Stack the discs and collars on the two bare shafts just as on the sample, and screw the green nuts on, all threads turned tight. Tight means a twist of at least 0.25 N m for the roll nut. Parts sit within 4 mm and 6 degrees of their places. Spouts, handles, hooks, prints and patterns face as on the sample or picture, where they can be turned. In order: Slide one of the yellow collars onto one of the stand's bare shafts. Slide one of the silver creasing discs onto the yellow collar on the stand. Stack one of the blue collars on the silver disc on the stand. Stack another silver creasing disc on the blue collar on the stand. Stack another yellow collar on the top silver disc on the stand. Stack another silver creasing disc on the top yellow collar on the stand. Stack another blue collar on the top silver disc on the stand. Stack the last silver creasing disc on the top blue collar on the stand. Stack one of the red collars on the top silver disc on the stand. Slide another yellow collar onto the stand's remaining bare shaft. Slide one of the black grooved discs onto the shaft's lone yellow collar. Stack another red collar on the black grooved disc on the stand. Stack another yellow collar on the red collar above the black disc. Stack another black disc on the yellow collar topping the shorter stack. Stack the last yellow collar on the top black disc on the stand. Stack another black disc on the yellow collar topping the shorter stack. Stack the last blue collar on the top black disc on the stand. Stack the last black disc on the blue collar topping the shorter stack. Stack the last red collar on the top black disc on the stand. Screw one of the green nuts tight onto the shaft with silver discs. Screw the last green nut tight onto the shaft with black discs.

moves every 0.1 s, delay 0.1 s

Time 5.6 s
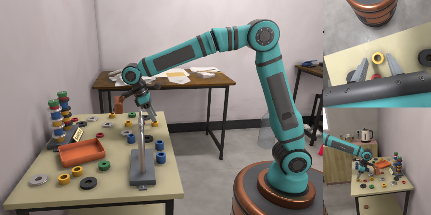C521 R494614510540592499500500400048

R501507500
R500503500
hold
hold
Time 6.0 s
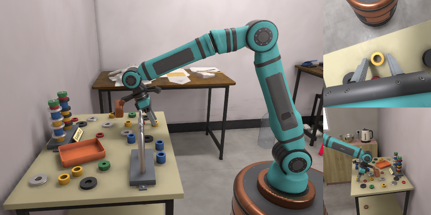C521 R494618510540592499500500400048

R501499499500500500475
hold
R501498500
hold
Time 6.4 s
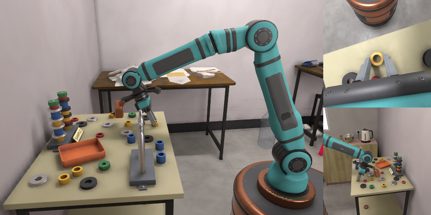C521 R494618510540591499500500400033

hold
hold
R501489499500501500500
R501477498
R501461497500503500500
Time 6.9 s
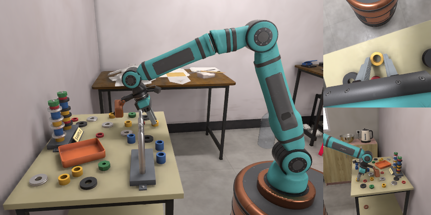C521 R494617510541591499499500400032

R500449494500505500500
R500441489500507500500
R500437483500508500500
R499438475500508500500
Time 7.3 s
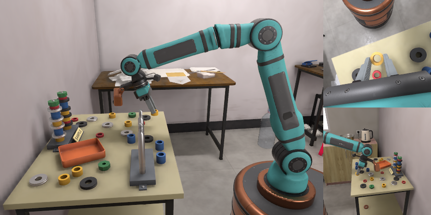C521 R494601508540592497493500400032

R499441467500508499500
R498446460500508499500
R498450454500508499500
R497456448500508500500
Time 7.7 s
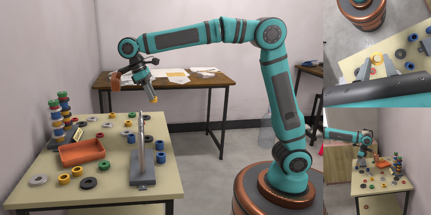C521 R493582497540591494484500401032

R497462444500508500500
R497468441499508500500
R496472438499508500500
R496477437499508500500
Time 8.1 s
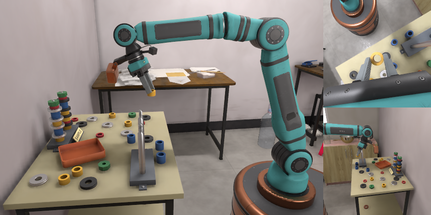C521 R491570479539592490476500403032

R496481435500508500500
R496484434500508500500
R496485434499508500500
R496487434499508500500
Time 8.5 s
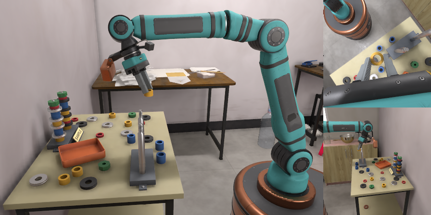C521 R490564458538592487467501406032

R497488434499508500500
R496491434499508500500
R496494434499508500500
R496497436499508500500
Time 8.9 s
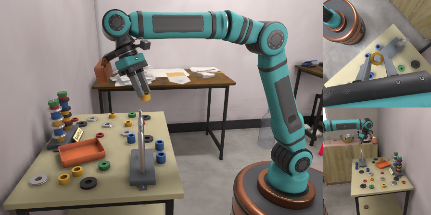C521 R488561436537592484459500409032

R496501439499507500500
R497508448499507500500
R498513459500505500500
R500516473500504500500
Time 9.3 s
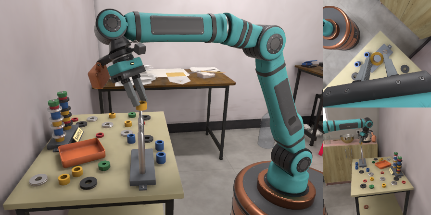C521 R486562417535591481452500412032

R500515485
R501510494
hold
hold
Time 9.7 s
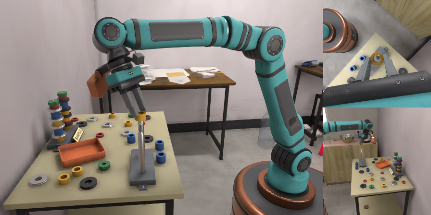C521 R486567411535591480449500414032

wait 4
R501498502
R501498503
hold
hold
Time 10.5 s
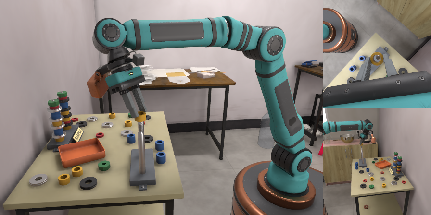C521 R486567411535592480449500414032

hold
hold
R501506500
R501514500
R501522500
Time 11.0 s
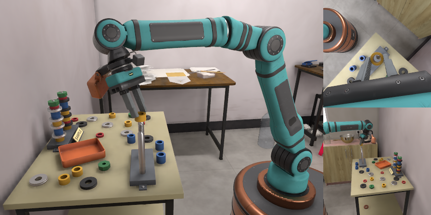C521 R486568411535592480449500414032

R501525500
R501527501
R501529501
R501536501
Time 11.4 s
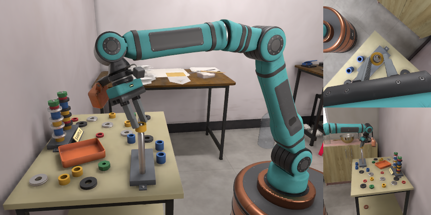C521 R486577411535591480449500414032

R501543501
R501549501
R501552501500500500500
R501550501501500499500
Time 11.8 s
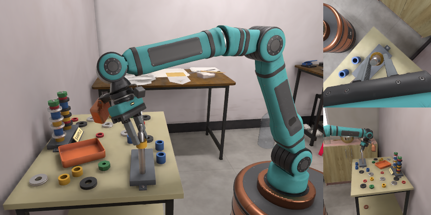C521 R486591411535591480449500414032

R501547501
R500540501
R501533501501500500500
R501522501
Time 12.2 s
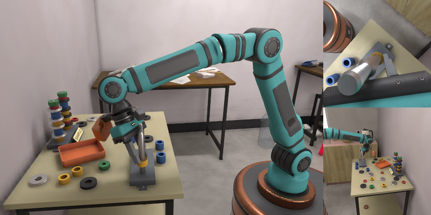C521 R486607411536591481449502414032

R501514501
R501506501
R501503501
hold
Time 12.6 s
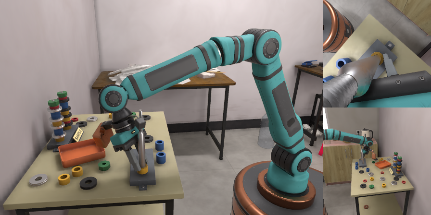C521 R486612411536591481449502414032

R501500500500500500514
hold
hold
R501498501
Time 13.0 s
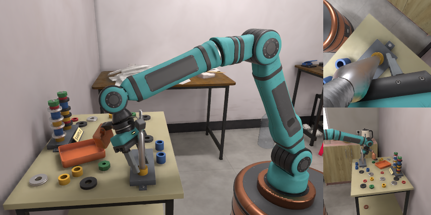C521 R486613411536591481449502414046

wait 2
R493492506
R484485513
R472477522500503500500
R464473530499505500520
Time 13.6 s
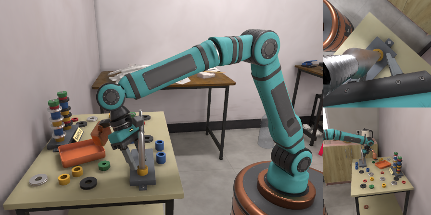C521 R483610413536591481449502414046

R459472539499507500500
R457473545499509500500
R458476550499510500500
R461481554499510500500
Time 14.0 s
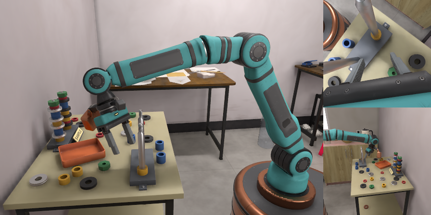C521 R470602425535591477442502418066

R464486558500510500500
R467491561500509500500
R470496563500509500500
R473500565499509500500
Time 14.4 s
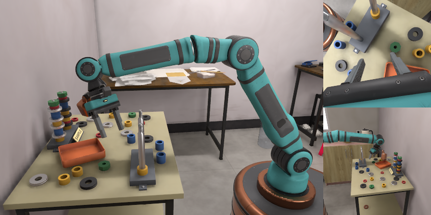C521 R457598444532591473434501425066

R476503566499510500500
R478506566499510500500
R480510566499510500500
R483512566500510500500
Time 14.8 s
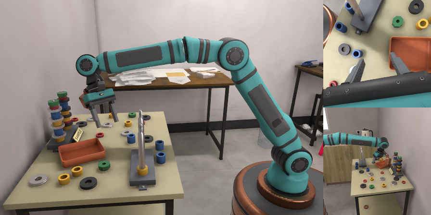C521 R449599465529590469426501433066

R484513567500510500500
R485514567500510500500
R485515566499509500500
R486515563499509500500
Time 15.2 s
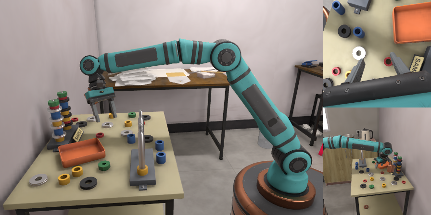C521 R443604487525590465419500442066

R488512555500508500500
R490510547500507500500
R493508535
R495505526
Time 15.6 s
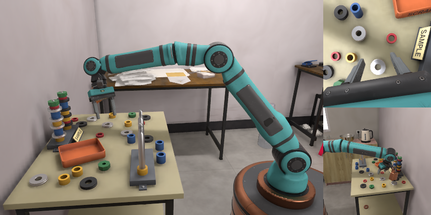C521 R439608505522590462414500449066

R498502514
R499501507
hold
hold
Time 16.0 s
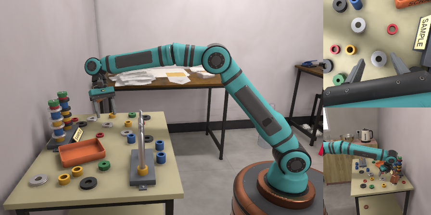C521 R438609510522590462413500450066

hold
R501498499
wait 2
R501498498
R501498497
hold
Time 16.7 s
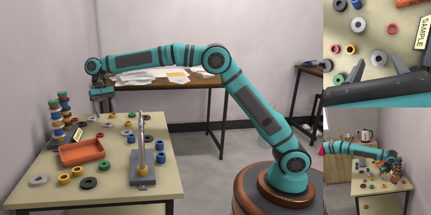C521 R438609510522590462413500450066

hold
hold
R501509500
R501519501
R500526502
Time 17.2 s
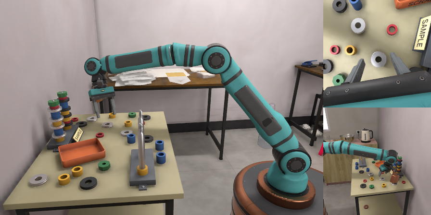C521 R438610510522590462413500450066

R500526501
R501520500
R501514499
R501507499
